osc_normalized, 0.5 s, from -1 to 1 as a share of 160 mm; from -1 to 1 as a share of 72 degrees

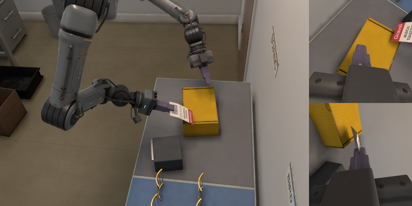R 240 -155 168, 91 -2 -42, 42 -1 91, 0. L 405 -19 173, 22 -71 -67, -96 -29 0, 0. Base. Camera 251 -1068 1142, -6 70 -72, 100 -1 -9

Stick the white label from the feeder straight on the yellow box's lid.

[0.438, 0.445, -0.044, -0.002, -0.079, -0.016, 1.00, 0.000, 0.000, 0.000, 0.000, 0.000, 0.000, 1.00, 0.000, 0.000, 0.000]
